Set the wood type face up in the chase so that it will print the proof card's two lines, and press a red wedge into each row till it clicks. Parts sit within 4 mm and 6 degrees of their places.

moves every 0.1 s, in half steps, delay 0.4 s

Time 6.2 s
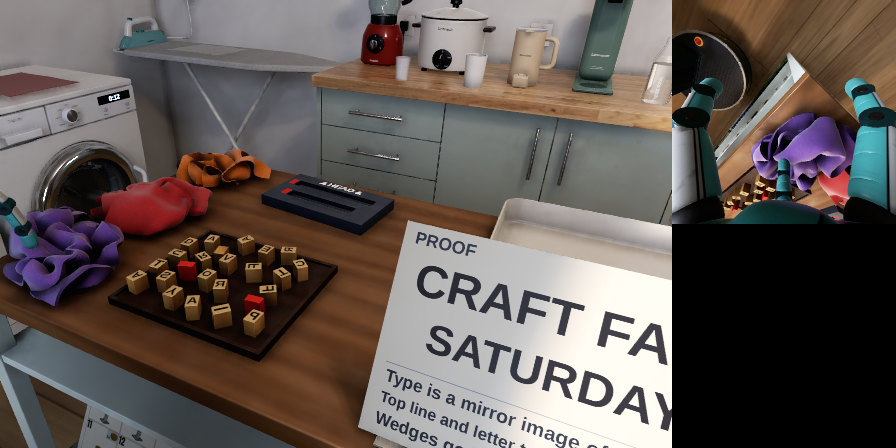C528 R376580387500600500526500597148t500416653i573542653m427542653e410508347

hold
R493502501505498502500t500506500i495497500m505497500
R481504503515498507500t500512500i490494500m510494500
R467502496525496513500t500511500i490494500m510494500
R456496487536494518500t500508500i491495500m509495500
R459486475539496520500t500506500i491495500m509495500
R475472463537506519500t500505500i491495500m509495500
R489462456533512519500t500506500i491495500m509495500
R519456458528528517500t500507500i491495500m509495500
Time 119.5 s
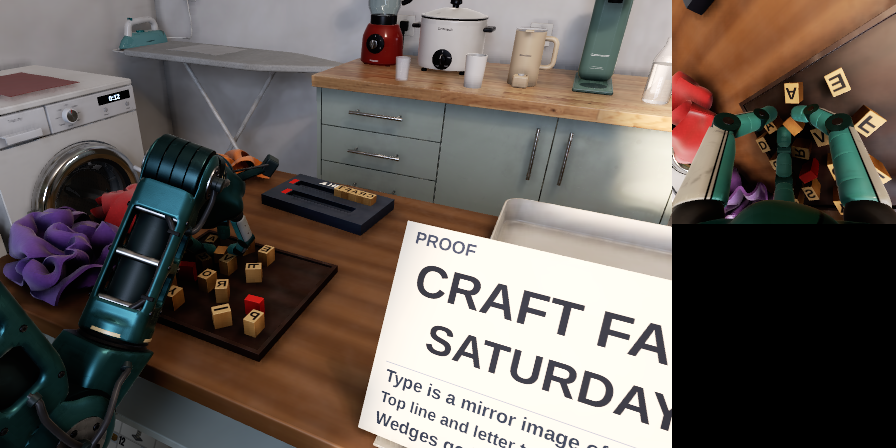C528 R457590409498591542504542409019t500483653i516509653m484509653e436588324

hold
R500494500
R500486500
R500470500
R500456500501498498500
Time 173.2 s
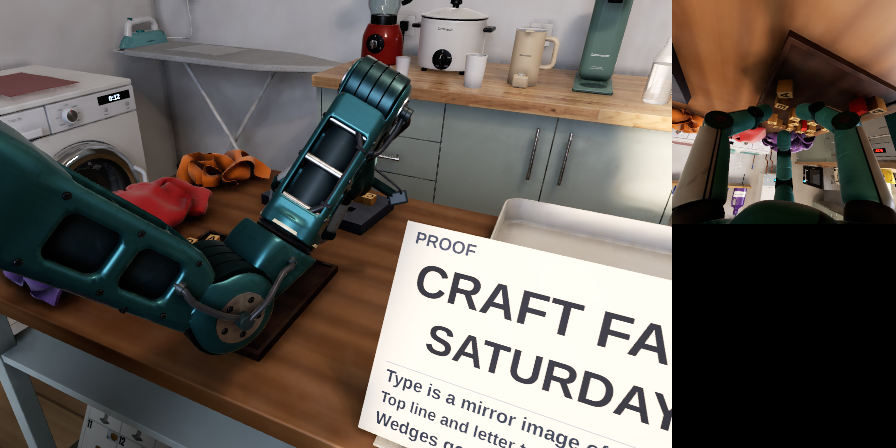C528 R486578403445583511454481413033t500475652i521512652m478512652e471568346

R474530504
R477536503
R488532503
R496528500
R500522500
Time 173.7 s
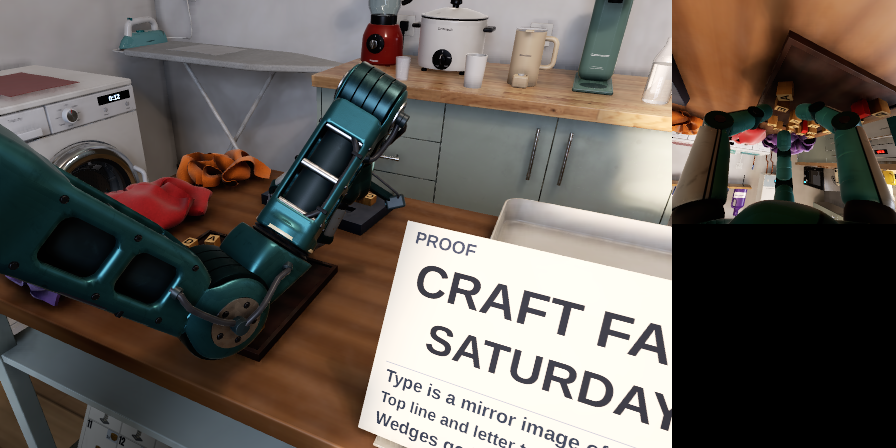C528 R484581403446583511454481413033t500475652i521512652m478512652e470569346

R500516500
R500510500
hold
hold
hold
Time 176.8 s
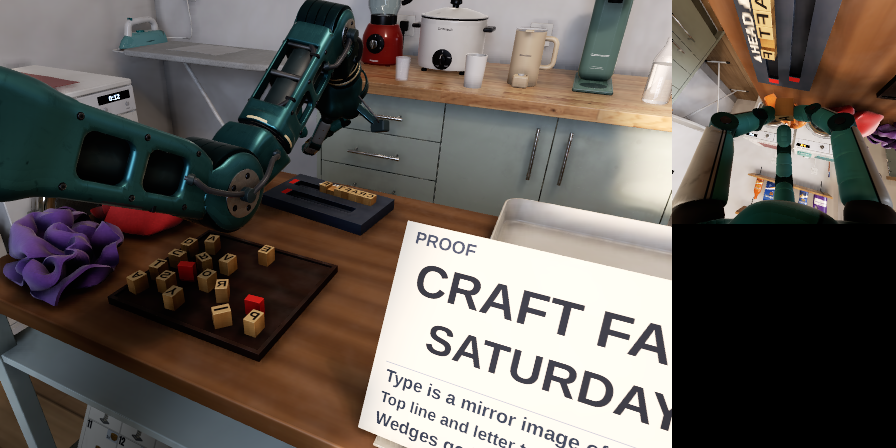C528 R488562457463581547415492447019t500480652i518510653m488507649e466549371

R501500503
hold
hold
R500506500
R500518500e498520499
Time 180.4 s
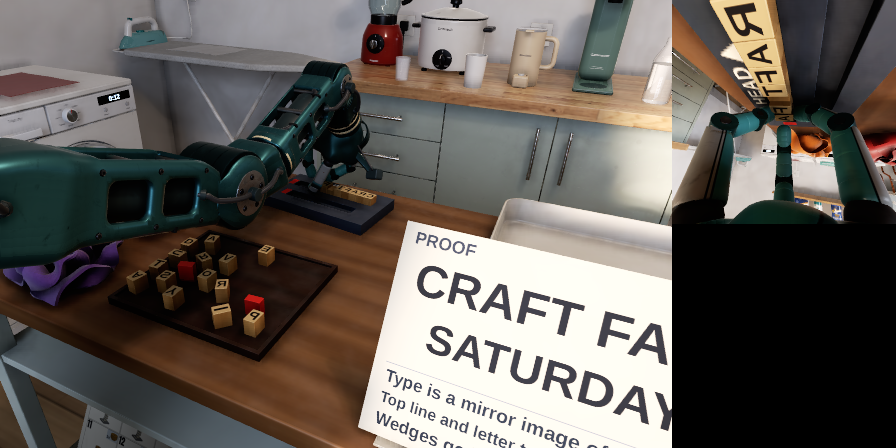C528 R491587468464583543410480462019t500480652i517510652m488507649e466553380

R500500500t500499500i501501500m499501500
Rt500499500i502501500m498501500
Rt500498499i503501500m497502500
R500498500t500498499i503502500m497502500
R500492500t500498499i503502500
R499486502t500499500i503502500
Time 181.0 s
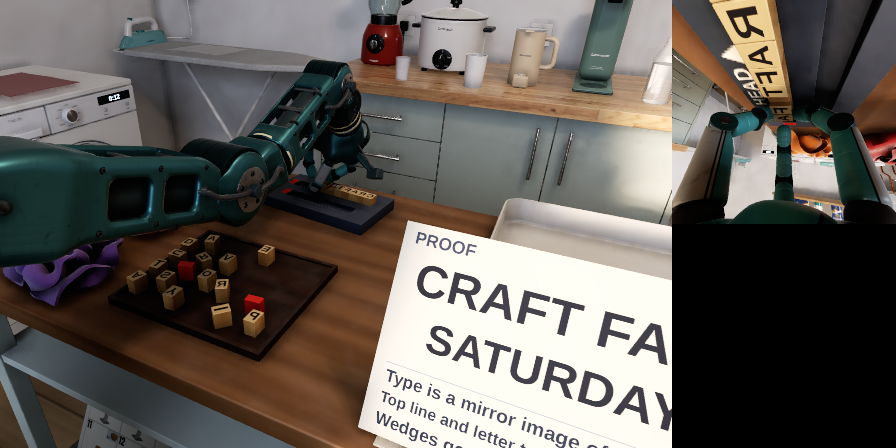C528 R491587468464583542410480462020t500479653i518510653m488507649e466552380

R499488502i501501500m498501501
Rm496502502
Rm496502502
Rt500499500m496502502
hold
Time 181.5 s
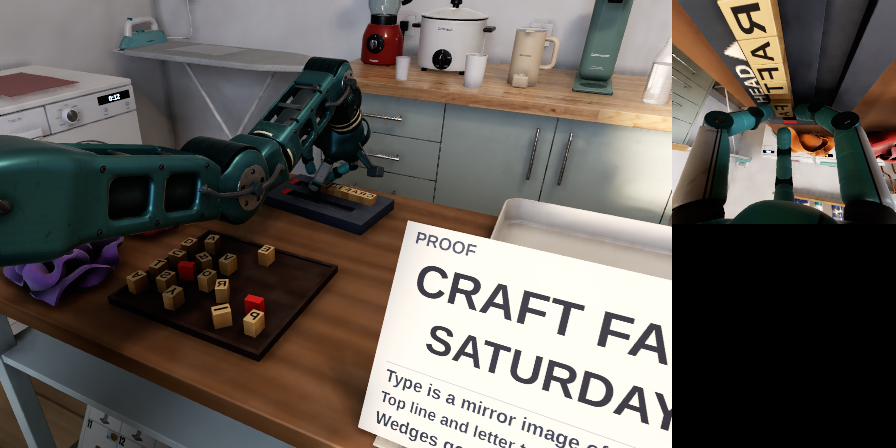C528 R491586468464583542410480462028t500476652i521512652m484509649e466552380

R500494500e500496500
R500484500e500484500
R500470500e500470500
R500460500e500462500
R499454497e500460500
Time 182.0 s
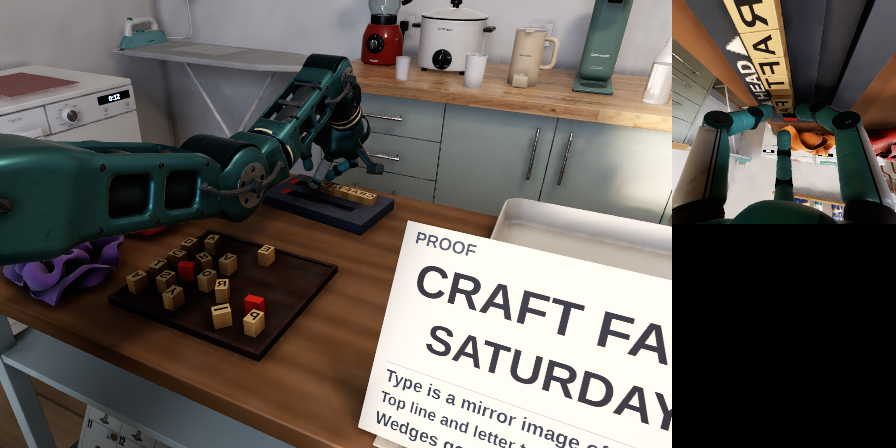C528 R491585468464583542410480462032t500475652i522512652m479512652e466551380

R500450500e500456500
R500458500e500458500
R500462500e500460500
R500460500e500460500
R500460500e500460500
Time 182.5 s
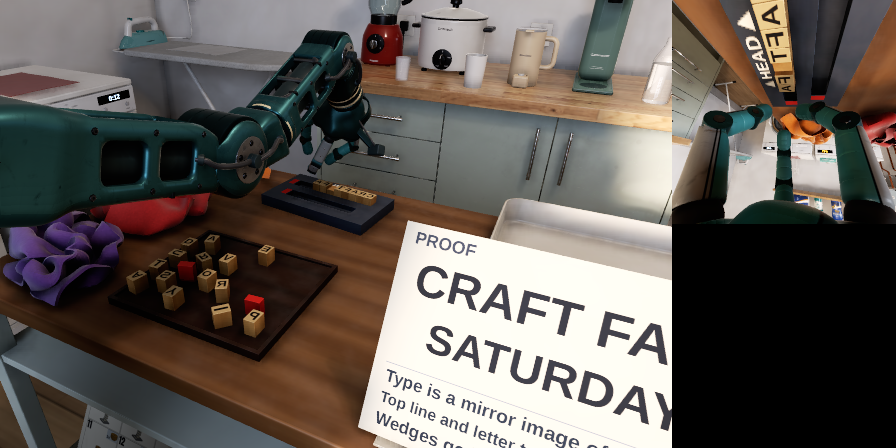C528 R491575468464583542410480462033t500475652i522512652m479512652e466544381

R500460500e500460500
R500462500e500460500
R500460500e500460500
R500462500e500460500
R500462500e500460500
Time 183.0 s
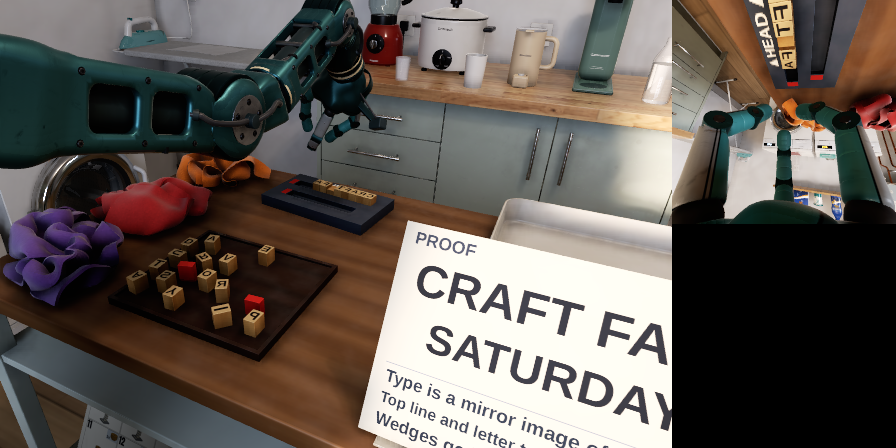C528 R491565468464583542410480462033t500475652i522512652m479512652e466533381

R500462500e500460500
R500460500e500460500
R500460500e500462500
R500464500e500464500
R500466500e500464500
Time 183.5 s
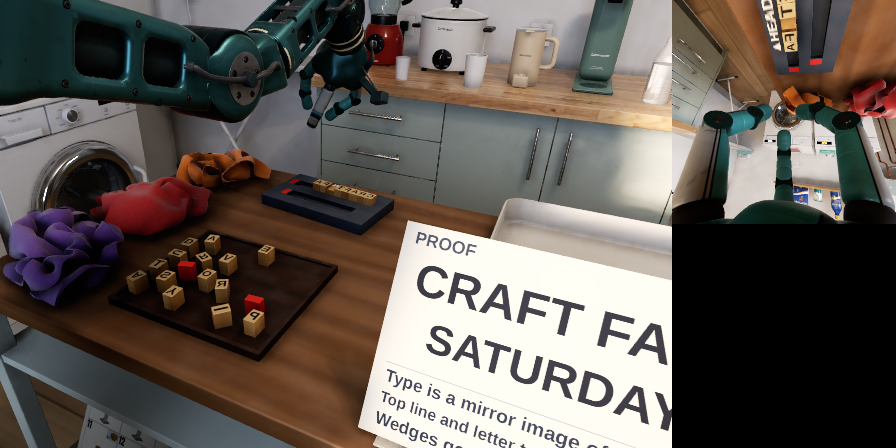C528 R491555468464583542410480462033t500475652i522512652m479512652e466522381

R500468500e499464497
R500474500e499468497
Re499480497
hold
hold
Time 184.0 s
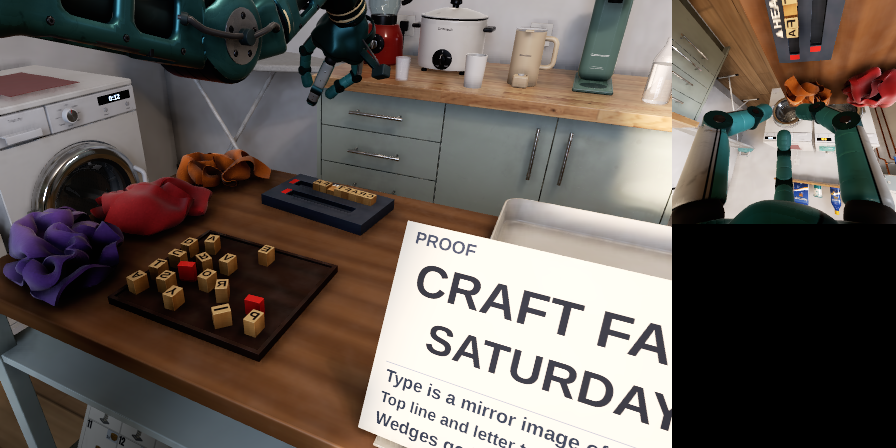C528 R491545468464583542410480462033t500475652i522512652m479512652e466512381

R500498500
hold
hold
R497502492
R494504480501504498500
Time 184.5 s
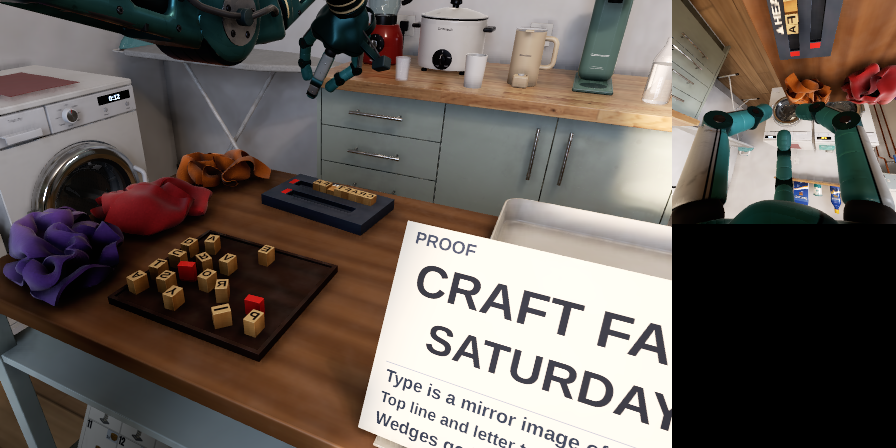C528 R491542468464583542410480462033t500475652i522512652m479512652e466508380

R488512459499508497500
R480518436497512497500
R473526413496518494500
R467534393496522494500
R465540383495522496500
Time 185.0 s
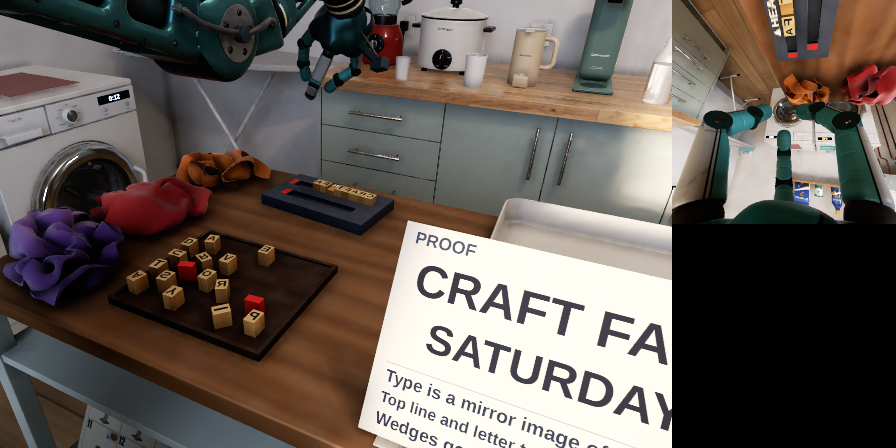C528 R490542465466583543409481464033t500475652i522512652m479512652e465511379

R464542381494522495500
R465542383492522494500
R465544383492524494500
R465544383494524495500
R466544381494522495500
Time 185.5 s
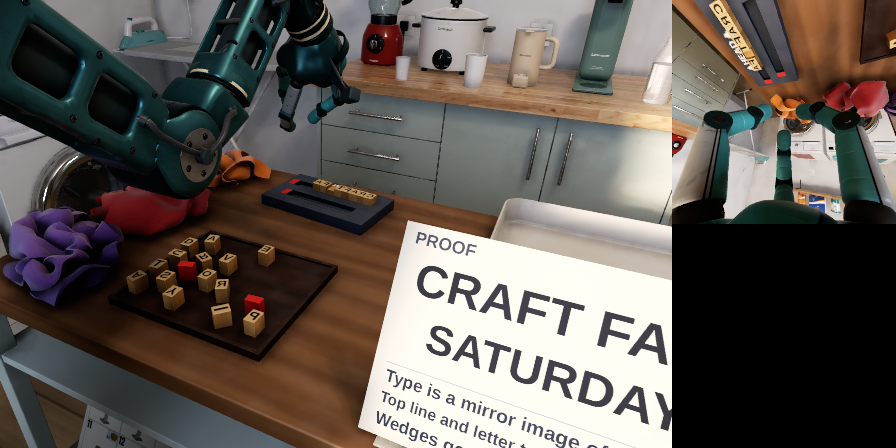C528 R483550440478586546403486481033t500475652i522512652m479512652e457537365

R466544381492522494500
R467546384491522496500
R467548384491524496500
R467548384493524497500
R470544392494522495500
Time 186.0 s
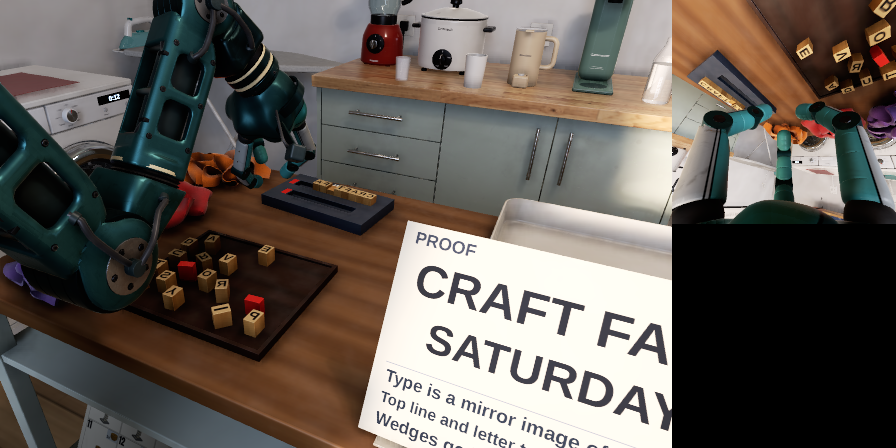C528 R474561409493589545400491503033t500475652i522512652m479512652e444556344

R473540404493518497500
R479532425493514497500
R485526445495512498500
R492520468
R497514488
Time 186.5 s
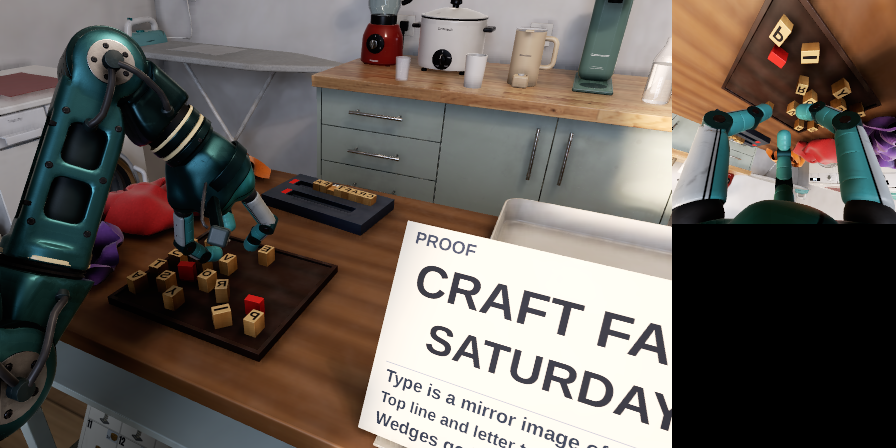C528 R466573379506591540403496524033t500475652i522512652m479512652e431565317

R498510499
hold
hold
hold
R503516508
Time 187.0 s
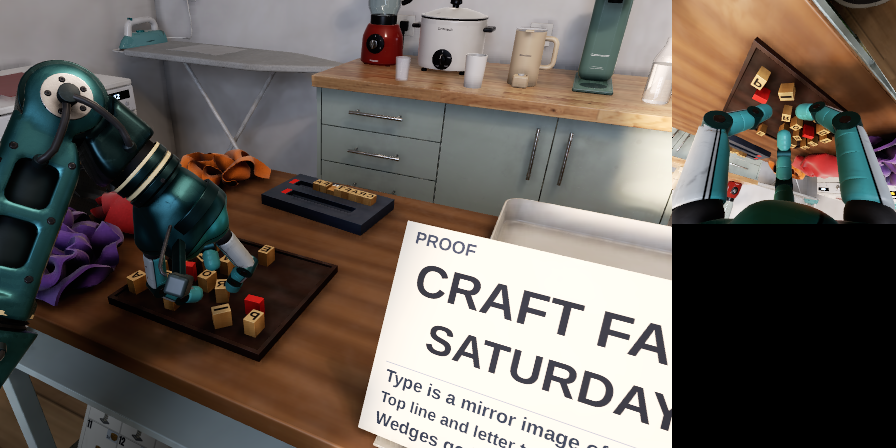C528 R464578369510592537405498531033t500475652i522512652m479512652e427565302

R504532515
R504538515
R501536507
R501530503
R500522500
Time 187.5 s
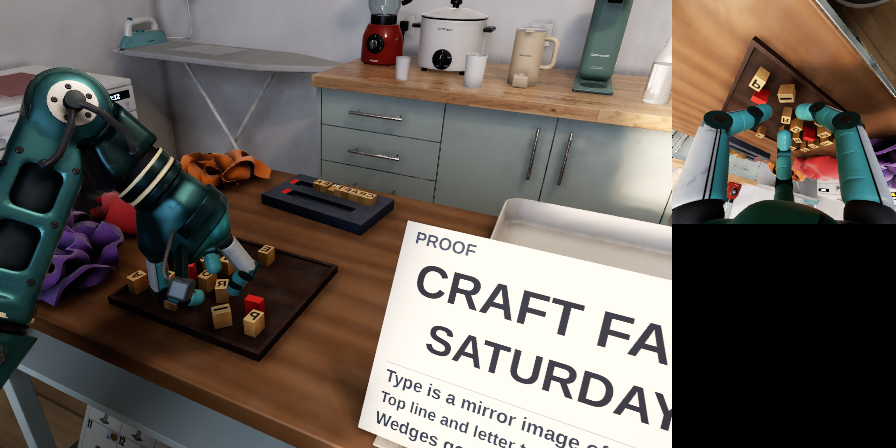C528 R464581370510592537405498531033t500475652i522512652m479512652e427565302

R500514500
R500510500
R500506500
hold
hold
